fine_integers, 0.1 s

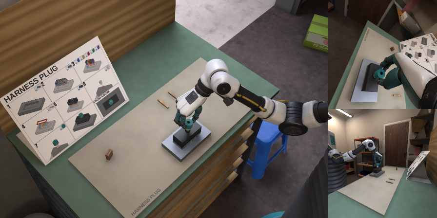R 581 -242 129, 0 0 -100, 83 56 0, 22, tips 15 27 125, 24 65 126, 6 64 125, -10 42 56, -22 42 51. Base. Camera 607 535 1247, 5 -59 -80, -100 -9 1
58089,-24174,12939,-14679,-27734,27,2221,1538,2726,12462,2389,6474,12550,646,6420,12510,-1013,4239,5614,-2204,4195,5113,0,0,0

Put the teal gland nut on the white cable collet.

58178,-24179,12453,-14650,-27694,66,773,1690,4128,12129,2270,5776,12368,620,5827,12277,-1062,4185,5653,-2167,4201,5127,-5,-4,-1
